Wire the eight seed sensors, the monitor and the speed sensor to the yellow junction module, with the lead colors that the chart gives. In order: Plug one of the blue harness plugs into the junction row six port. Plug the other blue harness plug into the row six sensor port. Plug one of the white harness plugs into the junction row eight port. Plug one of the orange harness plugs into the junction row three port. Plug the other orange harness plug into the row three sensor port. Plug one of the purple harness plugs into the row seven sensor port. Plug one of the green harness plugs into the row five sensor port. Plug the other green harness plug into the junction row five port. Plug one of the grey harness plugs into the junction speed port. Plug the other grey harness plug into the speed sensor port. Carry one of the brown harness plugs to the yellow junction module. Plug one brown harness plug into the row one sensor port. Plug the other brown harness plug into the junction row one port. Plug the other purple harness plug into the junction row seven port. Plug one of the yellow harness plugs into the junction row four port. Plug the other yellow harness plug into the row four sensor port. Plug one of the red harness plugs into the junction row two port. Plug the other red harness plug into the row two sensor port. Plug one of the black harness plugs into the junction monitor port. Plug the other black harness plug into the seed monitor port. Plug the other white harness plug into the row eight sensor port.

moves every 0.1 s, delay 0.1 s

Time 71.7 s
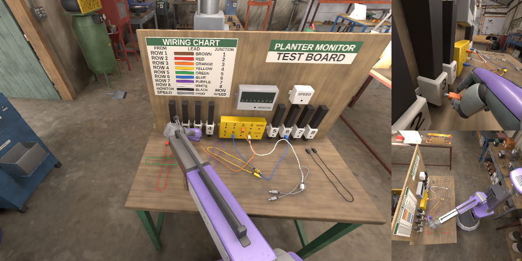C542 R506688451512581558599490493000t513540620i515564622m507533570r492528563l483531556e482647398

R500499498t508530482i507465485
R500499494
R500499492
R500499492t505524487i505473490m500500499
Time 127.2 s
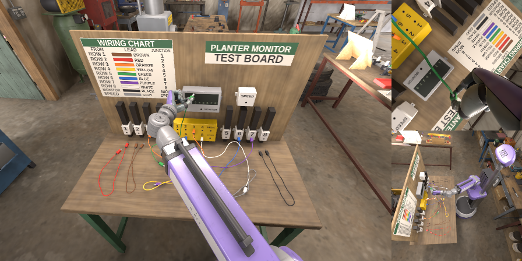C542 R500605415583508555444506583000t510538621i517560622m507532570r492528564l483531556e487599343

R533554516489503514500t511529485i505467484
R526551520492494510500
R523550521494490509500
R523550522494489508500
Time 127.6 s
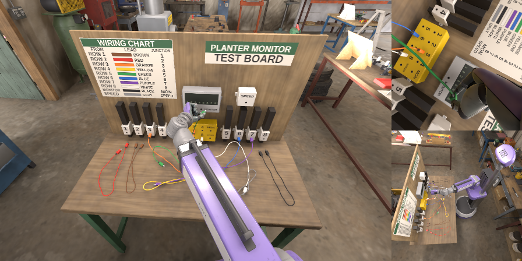C542 R512628423580530552444508582000t511537621i517559622m507532570r492528564l483531556e498609351

R523550522494488507500t511530484
R523550522494487507500
R525550519494484506500
R527547515495482504500
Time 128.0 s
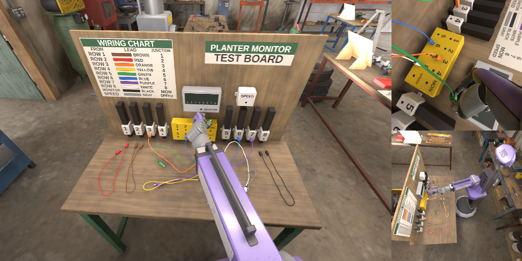C542 R521650432567542561430508571000t513537622i517560622m507532570r492528564l483531556e513621358

R528536506496482503500
R527524498496483503500
R525518494495483503500i506468485
R524517493495483503500
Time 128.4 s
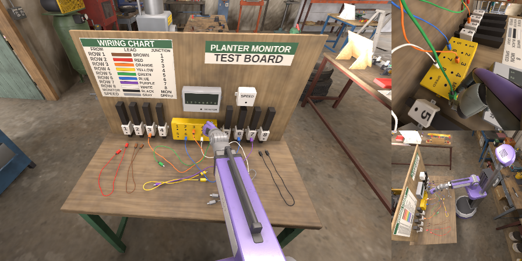C542 R532665434549549572415509551000t516536622i517560622m507532570r492528564l483531556e531631361

R531524491492479503500
R541532489490473503500
R540537498491474502500
R532540509492480502500
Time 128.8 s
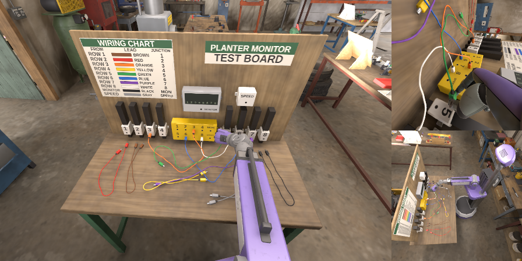C542 R545677431522559578403510521000t518536622i516559622m507532570r492528564l483531556e553636363

R518530515494489501500t503531484
R508515514
R501502508t503537479i507467484
R500499502
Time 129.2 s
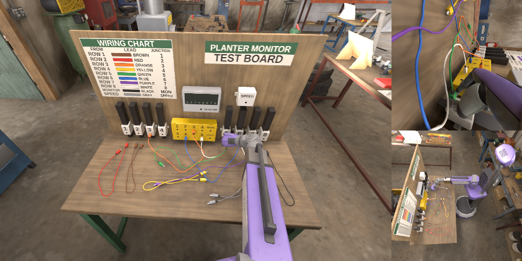C542 R551688436511564576401509506000t518536622i516559622m507532570r492528564l483531556e567645374

hold
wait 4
R499499499
hold
hold
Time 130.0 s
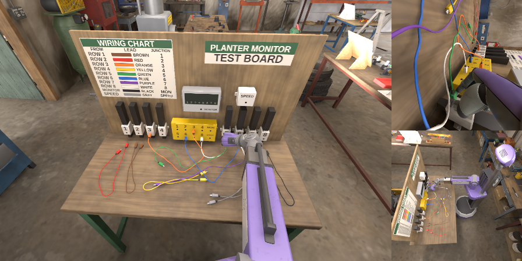C542 R550688436511564576401510506000t517537622i516560622m507532570r492528564l483531556e567645375

R500500500500499500500
hold
R500499500
R499498502
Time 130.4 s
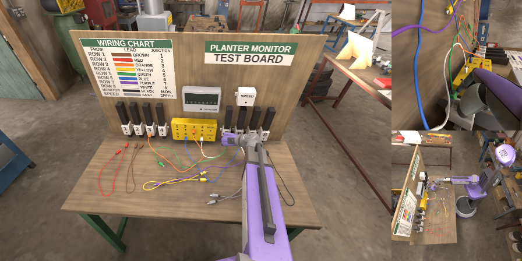C542 R550688436511564576401510506000t517537622i516560622m507532570r492528564l483531556e567645375

R499498505499500499500
R500499505
R500499504
R500499504
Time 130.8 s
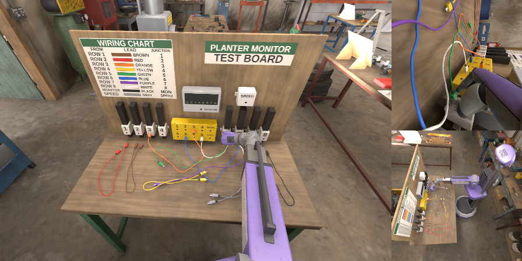C542 R550687438511565576401511505000t517537622i516560622m507532570r492528564l483531556e566644377

R501499505
R501499505
R501499505
hold
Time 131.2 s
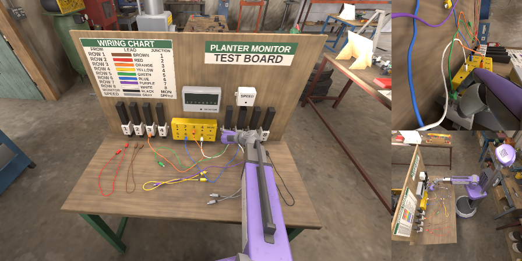C542 R550687440511565576401511505000t517537622i516560622m507532570r492528564l483531556e567644380

hold
hold
R502501501500496500500
R503501501500493500500
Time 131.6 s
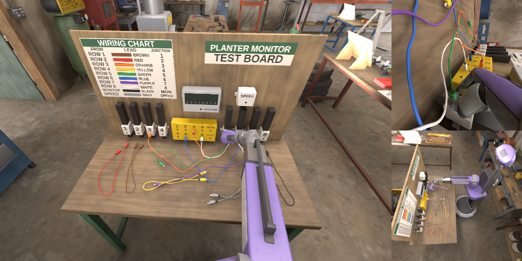C542 R550687441510565576401511503000t517537622i516560622m507532570r492528564l483531556e567644380

R502501503500494500500
R502501505500496501500
R501501506
R501501507501498502500
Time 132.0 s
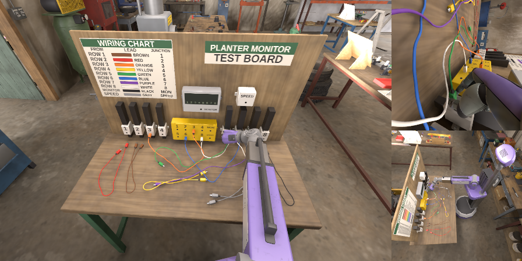C542 R550687441504565576401510497000t518537622i516560622m507532570r492528564l483531556e570644383

R502501507501498504500
R503502508500498507500
R503503509500499508500
R502503509500499508500t501535480i507465484
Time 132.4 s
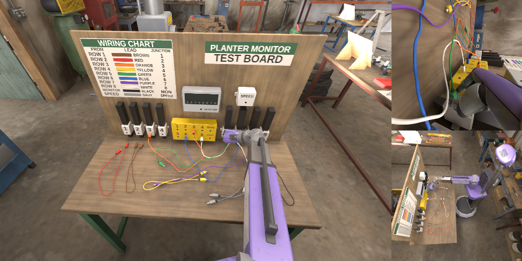C542 R551687443497564576400502494000t519538622i516561622m507532570r492528564l483531556e574647385

R502502508501500509500
R502503509501500509500
hold
R501503508500500502500
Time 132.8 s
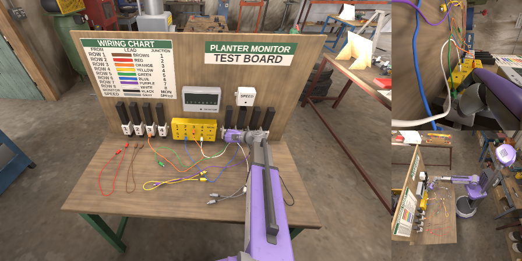C542 R551687444490563577401491494000t519539621i516562622m507532570r492528564l483531556e577649386

hold
hold
R500502504t500519492i503481494r500500499
R500501500t500499500i500499500r500500499
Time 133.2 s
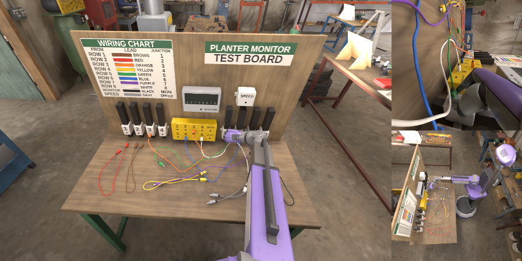C542 R551687443489563577401491494000t519539621i516562622m507532570r492528564l483531556e577650386

R501501500i500501500r499500500
Rr499500500
Rt500500499i500501500r500500499
R500496497t500499500r500500499
